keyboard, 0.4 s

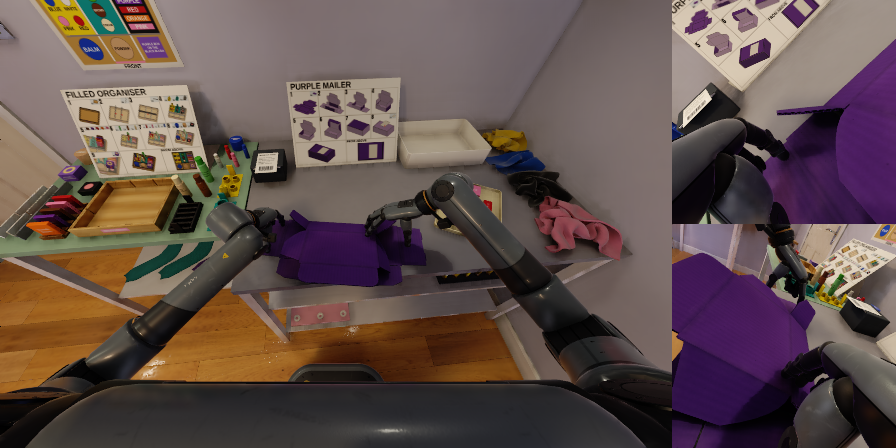R 152 546 373, -11 98 -18, -93 -4 36, 96, tips 17 -13 122, 29 104 124, 6 108 125, -18 107 121. L -195 574 402, 0 100 2, -19 2 -98, 59, tips 16 6 123, 28 -95 126, 6 -44 68, -13 -41 60. Base. Head 0 53. Camera 592, 0 79 61, 100 0 0

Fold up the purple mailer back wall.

R> a1 r21 w8 x2 middle 0 0 -1 L> x14 thumb 0 4 -1 index 0 -4 -1 middle 0 0 1 ring 0 -1 0
